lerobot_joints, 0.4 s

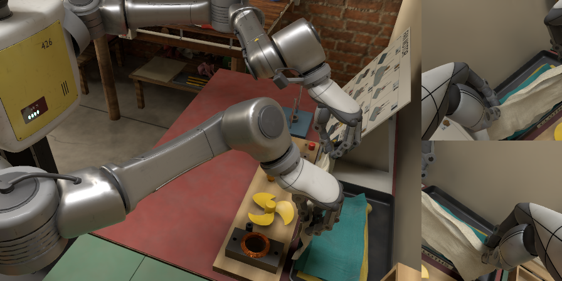R joints 84 42 -74 91 55 -70 72, 786 -70 138, 4 5 -100, 100 3 4, 0, tips 17 41 135, 26 54 136, 8 57 137, -11 52 132. L joints 82 46 -68 92 60 -68 60, 786 103 168, 3 -6 -100, -99 14 -3, 0, tips 18 -48 132, 24 -62 135, 7 -62 133, -11 -59 132. Torso joints 560. Base. Camera 785 -551 677, -30 72 -63, 92 39 1
{"right_j1.pos": 83.5, "right_j2.pos": 41.6, "right_j3.pos": -73.9, "right_j4.pos": 90.8, "right_j5.pos": 55.3, "right_j6.pos": -69.6, "right_j7.pos": 72.1, "right_grip.pos": 0, "right_thumb_x.pos": 16.8, "right_thumb_y.pos": 40.7, "right_thumb_z.pos": 135.3, "right_index_x.pos": 26.0, "right_index_y.pos": 54.1, "right_index_z.pos": 135.7, "right_middle_x.pos": 8.3, "right_middle_y.pos": 56.8, "right_middle_z.pos": 136.9, "right_ring_x.pos": -11.2, "right_ring_y.pos": 51.5, "right_ring_z.pos": 131.5, "left_j1.pos": 82.4, "left_j2.pos": 45.9, "left_j3.pos": -68.5, "left_j4.pos": 91.6, "left_j5.pos": 60.3, "left_j6.pos": -68.5, "left_j7.pos": 60.3, "left_grip.pos": 0, "left_thumb_x.pos": 18.3, "left_thumb_y.pos": -47.6, "left_thumb_z.pos": 131.6, "left_index_x.pos": 24.5, "left_index_y.pos": -62.0, "left_index_z.pos": 134.6, "left_middle_x.pos": 6.6, "left_middle_y.pos": -62.0, "left_middle_z.pos": 133.1, "left_ring_x.pos": -11.1, "left_ring_y.pos": -59.1, "left_ring_z.pos": 131.5, "t1.pos": 559.5, "forward.pos": 0.0, "left.pos": 0.0, "turn_left.pos": 0.0}

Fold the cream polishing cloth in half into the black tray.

{"right_j1.pos": 83.3, "right_j2.pos": 41.3, "right_j3.pos": -74.0, "right_j4.pos": 89.8, "right_j5.pos": 55.2, "right_j6.pos": -69.1, "right_j7.pos": 71.6, "right_grip.pos": 0, "right_thumb_x.pos": 20.8, "right_thumb_y.pos": 72.7, "right_thumb_z.pos": 121.3, "right_index_x.pos": 20.8, "right_index_y.pos": 35.8, "right_index_z.pos": 127.6, "right_middle_x.pos": 6.0, "right_middle_y.pos": 44.5, "right_middle_z.pos": 130.5, "right_ring_x.pos": -11.2, "right_ring_y.pos": 51.7, "right_ring_z.pos": 131.5, "left_j1.pos": 82.2, "left_j2.pos": 45.5, "left_j3.pos": -68.6, "left_j4.pos": 90.7, "left_j5.pos": 60.1, "left_j6.pos": -68.0, "left_j7.pos": 59.9, "left_grip.pos": 0, "left_thumb_x.pos": 20.3, "left_thumb_y.pos": -66.4, "left_thumb_z.pos": 122.6, "left_index_x.pos": 22.3, "left_index_y.pos": -47.0, "left_index_z.pos": 128.5, "left_middle_x.pos": 6.3, "left_middle_y.pos": -60.1, "left_middle_z.pos": 132.0, "left_ring_x.pos": -11.1, "left_ring_y.pos": -59.1, "left_ring_z.pos": 131.5, "t1.pos": 559.4, "forward.pos": 0.0, "left.pos": 0.0, "turn_left.pos": 0.0}
